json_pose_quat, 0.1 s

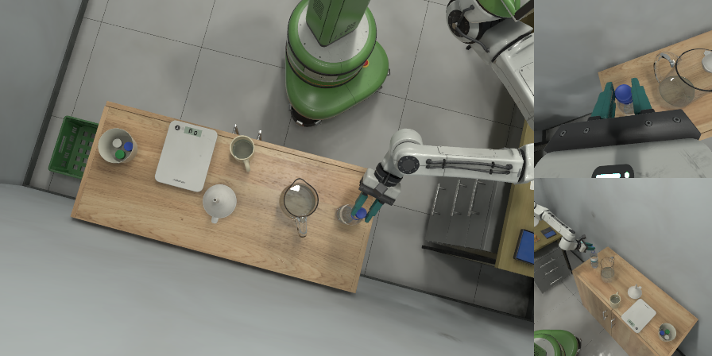R 614 -432 252, 44 -67 -60, -84 -55 0, 30. Camera 486 -654 1302, -8 4 -100, 50 86 0
{"arm": {"position": [0.614, -0.432, 0.252], "rotation": [0.212, 0.786, -0.426, 0.394], "gripper": 0.030}}

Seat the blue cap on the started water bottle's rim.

{"arm": {"position": [0.615, -0.434, 0.250], "rotation": [0.212, 0.786, -0.426, 0.395], "gripper": 0.027}}
